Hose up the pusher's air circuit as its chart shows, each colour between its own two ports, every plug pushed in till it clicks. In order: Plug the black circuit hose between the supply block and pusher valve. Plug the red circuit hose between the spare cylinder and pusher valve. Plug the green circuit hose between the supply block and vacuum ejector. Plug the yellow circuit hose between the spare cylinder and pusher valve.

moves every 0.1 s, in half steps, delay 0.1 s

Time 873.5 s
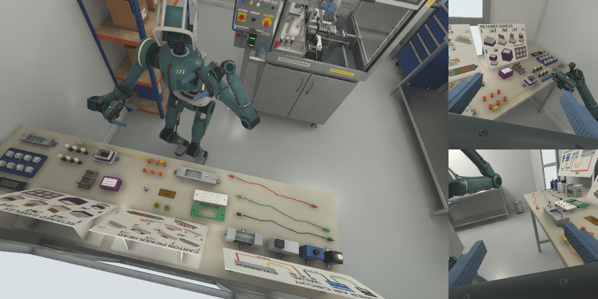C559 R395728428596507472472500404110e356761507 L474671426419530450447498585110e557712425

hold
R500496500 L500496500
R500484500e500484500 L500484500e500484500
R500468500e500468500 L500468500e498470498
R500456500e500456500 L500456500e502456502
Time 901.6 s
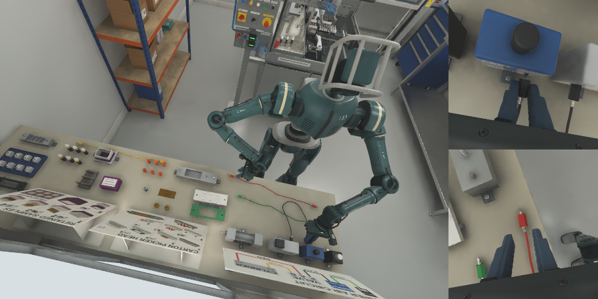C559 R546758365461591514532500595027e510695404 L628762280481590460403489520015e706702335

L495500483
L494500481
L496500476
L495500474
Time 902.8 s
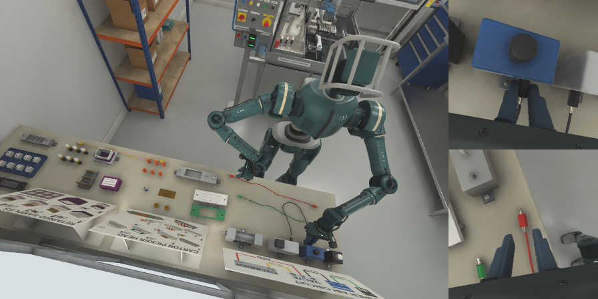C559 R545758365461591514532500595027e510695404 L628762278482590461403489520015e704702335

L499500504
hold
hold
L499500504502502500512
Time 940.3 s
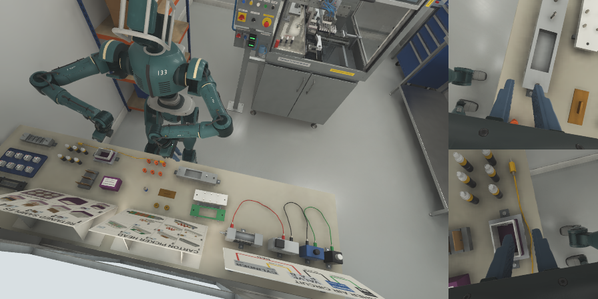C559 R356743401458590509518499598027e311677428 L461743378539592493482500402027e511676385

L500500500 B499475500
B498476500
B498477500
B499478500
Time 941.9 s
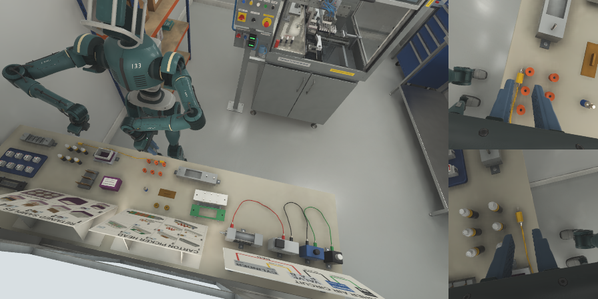C559 R327743408458590509518499598027e284677435 L432743385539592493482500402027e484676392

B500497501
hold
hold
hold
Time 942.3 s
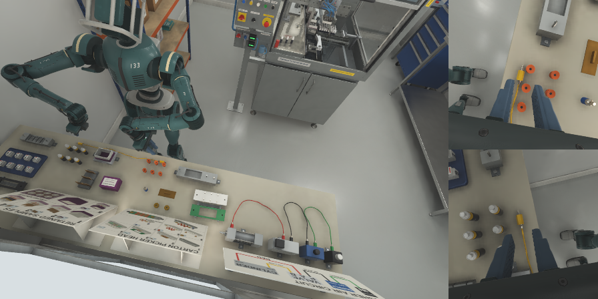C559 R326743408458590509518499598027e283677435 L431743386539592493482500402027e483676392

R495518497
R491538494
R488552492
R488554492498500500500
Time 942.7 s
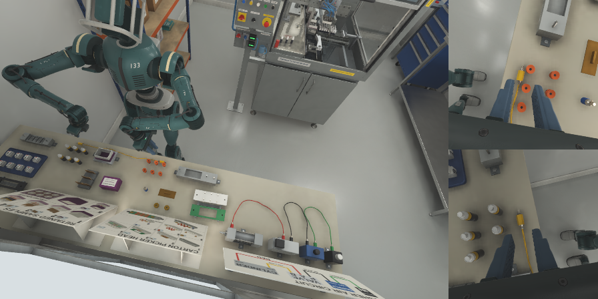C559 R325748407458590509519499598027e283680435 L431743386539592493482500402027e483676392

R491548494
R491536496
R495518497
hold
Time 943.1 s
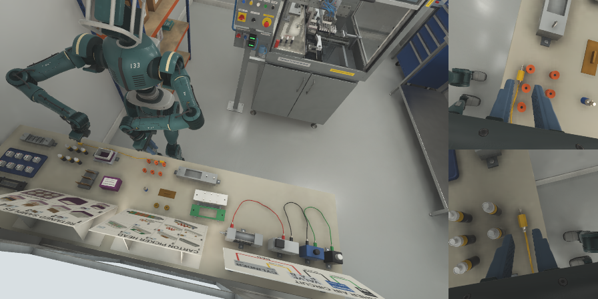C559 R323758406458590508519500598027e284684436 L431743386539592493482500402027e483676392

R500500500
R500500500
R498502500
R494514501
R486530503
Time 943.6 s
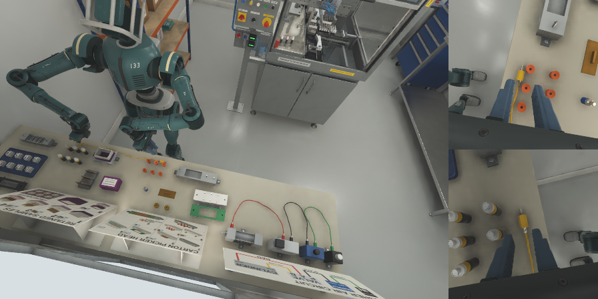C559 R322759406458590508518500598027e283685436 L431743385539592493482500402027e483676392

R482540504500500502500
R480544504
R482540504
R482536504
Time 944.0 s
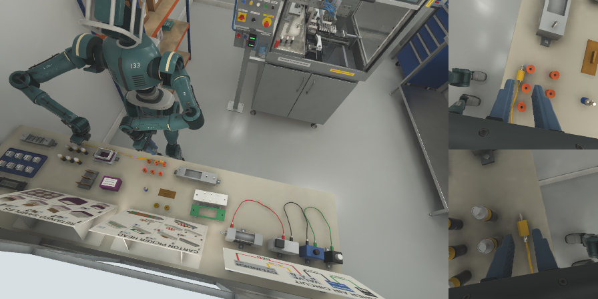C559 R318768407457590508519500598027e283688438 L431743385539592493482500402027e483676392

R486528503
R490518502
R496510501e498496500
hold
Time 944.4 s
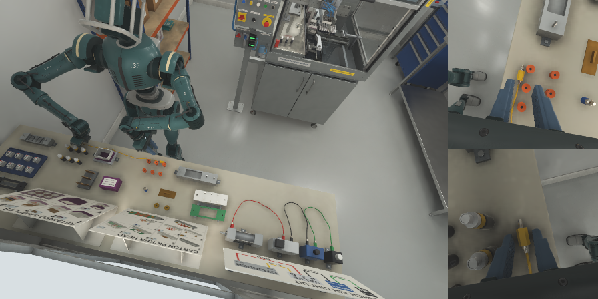C559 R316772407457590508519500598027e282690438 L431743386539592493482500402027e483676392

hold
hold
R500498500500500500473
hold
hold
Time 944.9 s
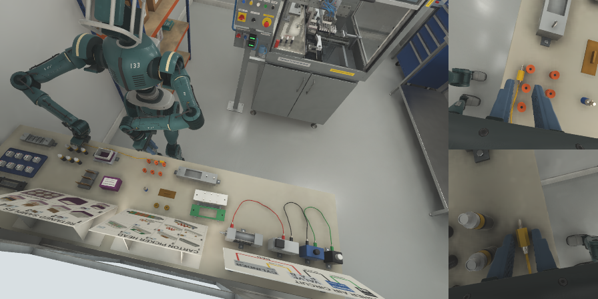C559 R316772407457590508518500598016e282689438 L431743386539592493482500402027e483676392

hold
hold
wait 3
R500490508 L488506502
R502480518 L477512507500502500500
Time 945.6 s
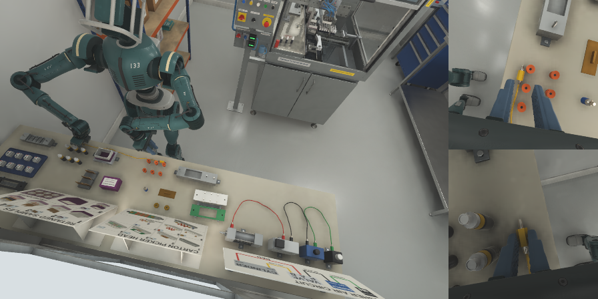C559 R316771408457590508518500598015e282689439 L430744386539592493482500402027e483676392

R501472524 L467516511
R500468529 L464518511500504500500
R492466530 L460520512500504500500
R482470530 L458522512500504500500
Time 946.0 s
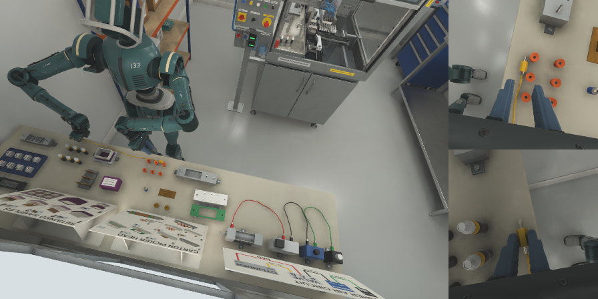C559 R316765414457590508518500598015e278686443 L423747388539592492480500402027e475679389

R471478526 L460520512500504500500
R462484524 L462520512
R455488521 L464520511500502500500
R455490519 L464518511500504500500
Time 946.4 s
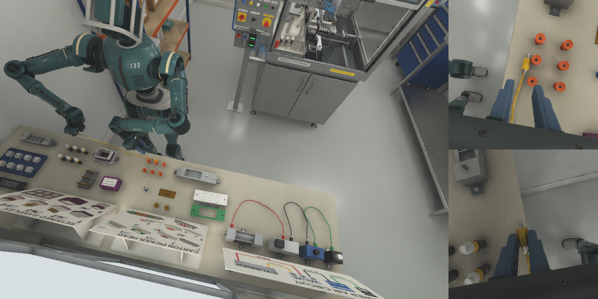C559 R308761419457590508518500598015e273683452 L414752391539592491478500403027e466683388

R454490517 L463518509500504500500
R456488517 L464518511500504500500
R458490516 L467518511
R464492515 L471514508500502500500
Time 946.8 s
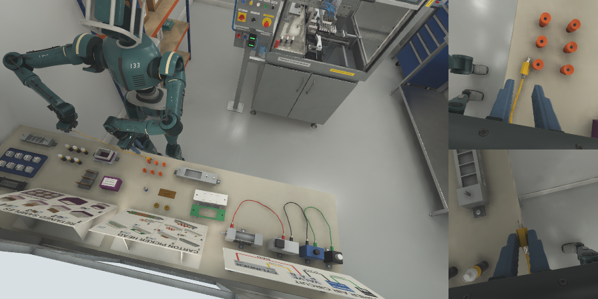C559 R298759423457590508519500598015e268681463 L406756393539592490475500403027e457686387

R472494512 L477512507
R477494509 L483508505500502502500
L490504502
R496498503
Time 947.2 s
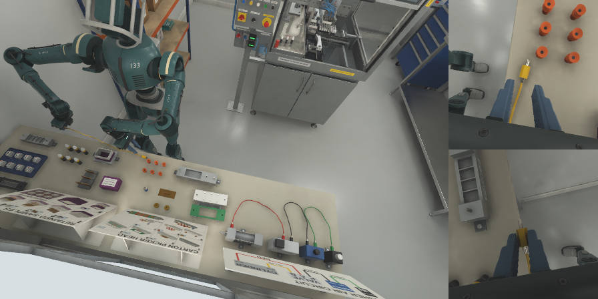C559 R293757425457590508518500598015e267680469 L402757394538592490474500403027e454687387

hold
R500500500
L502502500
L508516498500504498500
L511532496500508498500e504508501
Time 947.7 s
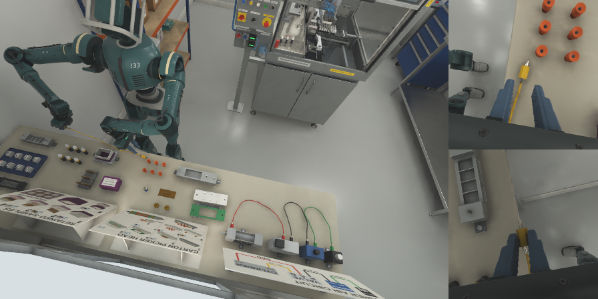C559 R293757425457590508518500598015e267680469 L403759393539592489473500404027e454688388

L515542493500508500500e504508501
L519544492500508500500e511514502
L517542495
L515536495
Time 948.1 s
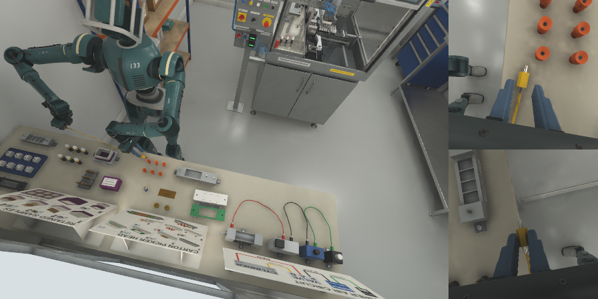C559 R294757425457590508518500598015e267680469 L406768392538592487468500405027e455691388

L511526496
L508520498
L504510499
hold
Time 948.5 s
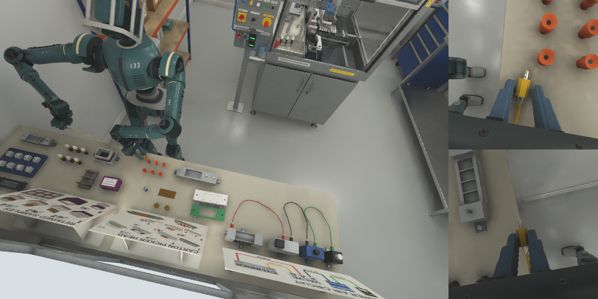C559 R294757425457590508518500598015e267680469 L408772392538592487468500405027e457693388

hold
L500500500500502500473
hold
hold
hold
